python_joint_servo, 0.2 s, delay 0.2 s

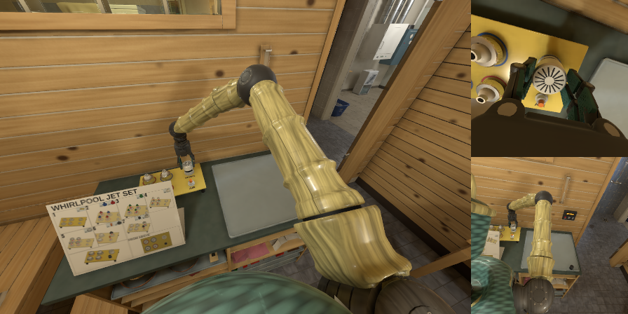R joints 113 8 37 75 -48 -54 48, 877 -19 122, 0 0 -100, -9 -100 0, 57. Torso joints 714. Base. Head -22 40. Camera 129 -32 752, 71 -28 -64, -37 -93 0
arm.servo_j([1.966, 0.138, 0.650, 1.317, -0.835, -0.944, 0.832])
arm.gripper.move(0.057)
torso.move(0.714)
base.move(0.000, 0.000, 0.000)
head.move(-0.379, 0.698)

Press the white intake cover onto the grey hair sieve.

arm.servo_j([1.941, 0.129, 0.637, 1.306, -0.838, -0.921, 0.830])
arm.gripper.move(0.047)
head.move(-0.376, 0.698)
